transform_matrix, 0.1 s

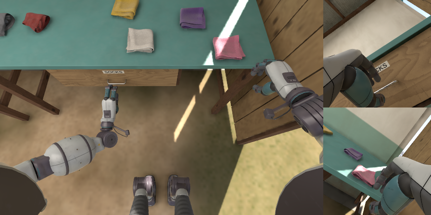R 479 -360 908, 40 0 -92, 92 0 40, 33, tips 21 31 153, 30 85 154, 6 85 155. L 552 252 659, 93 -1 -37, -37 0 -93, 32, tips 21 -32 153, 30 -84 154, 6 -84 154. Base. Head 0 69. Camera 165 0 1430, 36 0 -93, 0 -100 0
right matrix: -0.005 0.919 0.395 0.479 1.000 0.005 0.000 -0.360 -0.002 0.395 -0.919 0.908; gripper: 0.033; thumb: 0.021 0.031 0.153; index: 0.030 0.085 0.154; middle: 0.006 0.085 0.155
left matrix: -0.006 -0.368 0.930 0.552 -1.000 -0.001 -0.007 0.252 0.003 -0.930 -0.368 0.659; gripper: 0.032; thumb: 0.021 -0.032 0.153; index: 0.030 -0.084 0.154; middle: 0.006 -0.084 0.154
base: 0.000 0.000 0.000
head: 0.001 1.201

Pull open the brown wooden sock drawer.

right matrix: -0.005 0.918 0.395 0.479 1.000 0.005 0.000 -0.360 -0.002 0.395 -0.918 0.908
left matrix: -0.006 -0.369 0.929 0.558 -1.000 -0.001 -0.007 0.252 0.003 -0.929 -0.369 0.659; thumb: 0.022 -0.031 0.153; index: 0.030 -0.085 0.155; middle: 0.006 -0.083 0.154
head: 0.000 1.199
